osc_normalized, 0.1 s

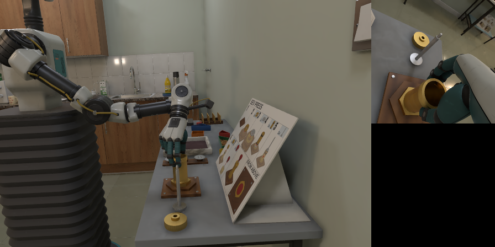R 546 -286 101, 1 0 -100, -35 -94 -1, 40, tips 14 17 124, 24 73 125, 7 73 125, -10 43 56, -22 42 51. Base. Camera 574 -1049 383, 0 98 -21, 100 -1 -5

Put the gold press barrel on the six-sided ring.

[0.000, 0.000, 0.000, 0.000, -0.004, -0.015, 0.47, 0.000, 0.000, 0.000, 0.000, 0.000, 0.000, 0.000, 0.000, 0.000, 0.000, 0.000, 0.000, 0.000, 0.000, 0.000, 0.000, 0.000, 0.000]
